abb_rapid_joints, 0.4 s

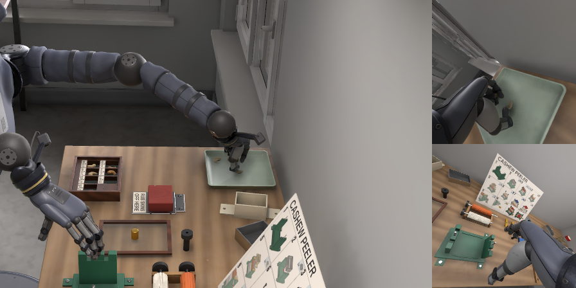R joints 63 70 -27 107 73 -96 25, 503 -403 215, 0 0 -100, 100 0 0, 96, tips 15 -12 123, 21 106 124, 4 106 125, -13 107 122, -28 104 102. L joints 96 11 -121 40 78 -88 108, 718 276 25, 1 5 -100, -19 -98 -5, 12, tips 18 -28 106, 18 -66 108, 7 -43 74, -10 -40 65, -21 -39 59. Torso joints 554. Base. Camera 988 -1451 1121, -17 85 -51, 97 23 6
T_ROB_R: MoveAbsJ [63.0,70.3,-26.6,107.4,73.2,-96.1,25.2], vmax, fine, tool0;
T_ROB_R: g_MoveTo 96.0;
T_ROB_R: Set_thumb [15.0,-12.0,123.1];
T_ROB_R: Set_index [21.1,105.6,124.2];
T_ROB_R: Set_middle [4.0,106.3,125.3];
T_ROB_R: Set_ring [-12.5,106.7,121.6];
T_ROB_R: Set_little [-28.1,104.4,102.2];
T_ROB_L: MoveAbsJ [95.9,11.2,-120.6,39.6,78.1,-87.6,108.3], vmax, fine, tool0;
T_ROB_L: g_MoveTo 11.8;
T_ROB_L: Set_thumb [17.6,-28.0,106.5];
T_ROB_L: Set_index [17.9,-66.4,107.8];
T_ROB_L: Set_middle [6.6,-43.2,73.9];
T_ROB_L: Set_ring [-9.5,-39.9,65.5];
T_ROB_L: Set_little [-21.0,-38.6,59.2];
Set_torso [554.4];
Set_base [0.0,0.0,0.0];

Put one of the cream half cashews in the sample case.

T_ROB_R: MoveAbsJ [63.0,70.2,-26.6,107.3,73.2,-96.1,25.2], vmax, fine, tool0;
T_ROB_L: MoveAbsJ [92.8,10.1,-119.9,36.8,76.6,-85.9,108.3], vmax, fine, tool0;
T_ROB_L: g_MoveTo 12.2;
T_ROB_L: Set_thumb [17.4,-27.7,106.6];
T_ROB_L: Set_index [17.8,-66.5,107.7];
T_ROB_L: Set_middle [6.6,-43.3,73.6];
T_ROB_L: Set_ring [-9.6,-40.0,65.7];
T_ROB_L: Set_little [-20.7,-38.7,58.8];
